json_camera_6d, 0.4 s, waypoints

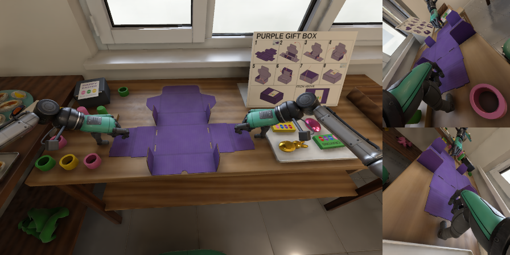R 214 31 633, -14 56 82, -98 -20 -3, 30, tips 16 16 107, 16 78 107, 6 44 74, -10 40 66, -22 39 59. L -277 51 613, 11 56 82, -96 27 -6, 31, tips 16 -15 108, 16 -78 108, 6 -44 74, -10 -40 66, -21 -39 60. Base. Head -3 40. Camera 502, 1 -66 -75
{"right": {"position": [0.214, 0.031, 0.633], "rotation": [-0.148, 0.805, -0.574, -0.979, -0.201, -0.030], "gripper": 0.030, "thumb": [0.016, 0.016, 0.107], "index": [0.016, 0.078, 0.107], "middle": [0.006, 0.044, 0.074], "ring": [-0.010, 0.040, 0.066], "little": [-0.022, 0.039, 0.059]}, "left": {"position": [-0.277, 0.051, 0.613], "rotation": [0.256, 0.779, -0.572, -0.960, 0.274, -0.057], "gripper": 0.031, "thumb": [0.016, -0.015, 0.108], "index": [0.016, -0.078, 0.108], "middle": [0.006, -0.044, 0.074], "ring": [-0.010, -0.040, 0.066], "little": [-0.021, -0.039, 0.060]}, "base": [0.000, 0.000, 0.000], "head": [-0.060, 0.694]}

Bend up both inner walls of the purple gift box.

{"right": {"position": [0.200, 0.038, 0.639], "rotation": [-0.147, 0.805, -0.575, -0.979, -0.200, -0.029], "gripper": 0.030, "thumb": [0.016, 0.015, 0.107], "index": [0.016, 0.078, 0.107], "middle": [0.006, 0.044, 0.074], "ring": [-0.010, 0.040, 0.066], "little": [-0.022, 0.039, 0.060]}, "left": {"position": [-0.263, 0.056, 0.620], "rotation": [0.258, 0.781, -0.569, -0.960, 0.273, -0.062], "gripper": 0.030, "thumb": [0.016, -0.016, 0.107], "index": [0.016, -0.078, 0.108], "middle": [0.006, -0.044, 0.074], "ring": [-0.010, -0.040, 0.066], "little": [-0.021, -0.039, 0.060]}, "base": [0.000, 0.000, 0.000], "head": [-0.060, 0.694]}
